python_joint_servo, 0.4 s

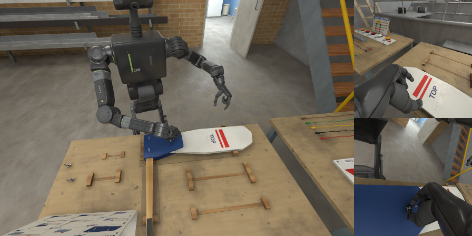R joints 48 6 -64 71 81 -84 -79, 370 68 74, 0 0 -100, -66 75 0, 6, tips 15 31 124, 16 61 125, 6 44 73, -10 40 65, -22 39 59. L joints -41 43 40 132 51 -55 59, 327 412 214, 37 -46 -81, -77 -64 1, 32, tips 15 -14 124, 15 -79 125, 6 -44 75, -10 -41 66, -21 -39 60. Torso joints 366. Base. Camera 968 -92 863, -68 23 -70, 32 95 0
right.servo_j([0.845, 0.104, -1.119, 1.231, 1.410, -1.460, -1.374])
right.gripper.move(0.006)
right.move_thumb(0.015, 0.031, 0.124)
right.move_index(0.016, 0.061, 0.125)
right.move_middle(0.006, 0.044, 0.073)
right.move_ring(-0.010, 0.040, 0.065)
right.move_little(-0.022, 0.039, 0.059)
left.servo_j([-0.712, 0.752, 0.702, 2.298, 0.884, -0.963, 1.037])
left.gripper.move(0.032)
left.move_thumb(0.015, -0.014, 0.124)
left.move_index(0.015, -0.079, 0.125)
left.move_middle(0.006, -0.044, 0.075)
left.move_ring(-0.010, -0.041, 0.066)
left.move_little(-0.021, -0.039, 0.060)
torso.move(0.366)
base.move(0.000, 0.000, 0.000)

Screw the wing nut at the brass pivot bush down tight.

right.servo_j([0.861, 0.113, -1.146, 1.234, 1.435, -1.442, -1.370])
right.gripper.move(0.009)
right.move_thumb(0.015, 0.030, 0.125)
right.move_index(0.015, 0.064, 0.126)
right.move_middle(0.006, 0.043, 0.074)
right.move_ring(-0.010, 0.040, 0.066)
right.move_little(-0.021, 0.039, 0.060)
left.move_thumb(0.016, -0.014, 0.124)
